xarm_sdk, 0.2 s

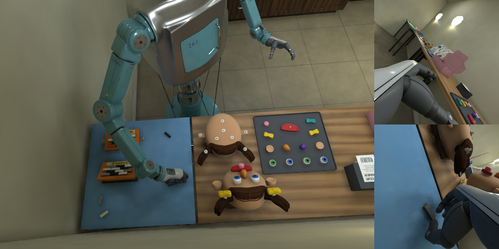R 458 -428 7, 38 -16 -91, 39 92 0, 9, tips 17 30 106, 18 64 108, 7 44 74. L 302 410 79, 77 -63 0, -63 -77 2, 96, tips 15 12 123, 21 -106 124, 4 -106 125. Base. Camera 648 -445 1114, -33 20 -92, 63 77 -6
right.set_servo_cartesian([458.3, -427.6, 6.9, -179.9, 24.2, 157.4])
right.set_gripper_position(83)
right.move_thumb(17.4, 29.5, 106.3)
right.move_index(17.6, 64.1, 107.5)
right.move_middle(6.7, 43.7, 74.0)
left.set_servo_cartesian([301.7, 410.4, 78.6, 102.4, -88.9, 38.3])
left.set_gripper_position(850)
left.move_thumb(15.1, 11.9, 123.1)
left.move_index(21.2, -105.6, 124.3)
left.move_middle(4.1, -106.1, 125.3)
base.move(0.0, 0.0, 0.0)

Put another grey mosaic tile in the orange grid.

right.set_servo_cartesian([458.0, -427.5, -0.5, -179.8, 24.2, 157.4])
right.move_thumb(17.3, 29.0, 106.0)
right.move_index(17.6, 63.5, 107.5)
right.move_middle(6.7, 43.8, 73.4)
base.move(-0.1, -0.1, 0.0)
